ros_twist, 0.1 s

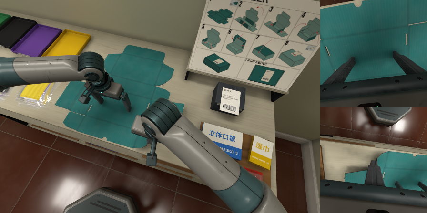R 564 -202 65, 0 15 -99, 1 99 15, 0. L 682 11 15, 1 0 -100, 0 100 0, 127. Base. Camera 446 -272 629, 42 12 -90, 29 -96 0

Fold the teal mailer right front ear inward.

right_twist: {linear: {x: 0.002, y: 0.198, z: -0.017}, angular: {x: 0.26, y: 0.00, z: 0.01}}
right_gripper: {position: 0.000}
left_twist: {linear: {x: -0.003, y: 0.001, z: 0.003}, angular: {x: 0.00, y: 0.00, z: 0.00}}
left_gripper: {position: 0.128}
cmd_vel: {linear: {x: 0.000, y: 0.000}, angular: {z: 0.00}}
